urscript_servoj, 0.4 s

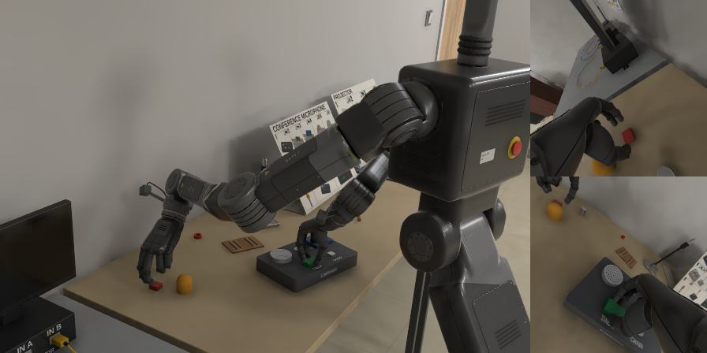R joints 54 -4 -110 98 -163 93 -72, 275 129 57, -1 -1 -100, 100 10 -1, 19, tips 15 31 124, 24 65 125, 6 64 126, -10 41 60, -20 39 55. L joints 40 36 -43 60 21 -101 125, 459 472 40, 0 0 -100, 43 -90 0, 42, tips 15 -18 124, 24 -75 125, 6 -75 125, -10 -40 66, -21 -39 60. Torso joints 375. Base. Camera -694 1148 799, 70 -62 -35, -65 -76 5
servoj([0.9393, -0.0760, -1.9116, 1.7172, -2.8527, 1.6290, -1.2586]) # right
rq_move(205) # right
set_thumb([0.015, 0.031, 0.124]) # right
set_index([0.024, 0.065, 0.125]) # right
set_middle([0.006, 0.064, 0.126]) # right
set_ring([-0.010, 0.041, 0.060]) # right
set_little([-0.020, 0.039, 0.055]) # right
servoj([0.6942, 0.6343, -0.7579, 1.0386, 0.3742, -1.7674, 2.1892]) # left
rq_move(145) # left
set_thumb([0.015, -0.018, 0.124]) # left
set_index([0.024, -0.075, 0.125]) # left
set_middle([0.006, -0.075, 0.125]) # left
set_ring([-0.010, -0.040, 0.066]) # left
set_little([-0.021, -0.039, 0.060]) # left
set_torso([0.375])
set_base([0.000, 0.000, 0.0000])

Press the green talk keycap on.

servoj([0.9479, -0.0717, -1.9114, 1.7294, -2.8488, 1.6239, -1.2701]) # right
rq_move(243) # right
set_thumb([0.015, 0.036, 0.123]) # right
set_index([0.024, 0.062, 0.124]) # right
set_middle([0.006, 0.061, 0.125]) # right
set_little([-0.020, 0.039, 0.053]) # right
servoj([0.6909, 0.6297, -0.7613, 1.0278, 0.3710, -1.7523, 2.1843]) # left
rq_move(161) # left
set_thumb([0.015, -0.023, 0.124]) # left
set_index([0.024, -0.073, 0.125]) # left
set_middle([0.006, -0.073, 0.125]) # left
set_ring([-0.011, -0.040, 0.066]) # left
